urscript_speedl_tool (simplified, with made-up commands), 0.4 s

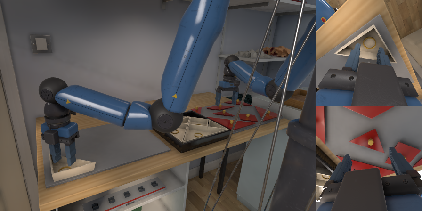R 390 352 1075, 0 100 0, 96 0 28, 94. L -286 383 549, 0 100 0, -97 0 25, 43. Base. Camera 438, 1 33 94, 100 -3 0

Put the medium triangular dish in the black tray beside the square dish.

right: speedl(in_tool([0.000, 0.000, 0.000, 0.00, 0.00, 0.00]), a=5)
right: rq_move(0)
left: speedl(in_tool([-0.003, 0.003, 0.056, -0.01, 0.02, 0.00]), a=5)
left: rq_move(139)
set_base([0.000, 0.000, 0.000])
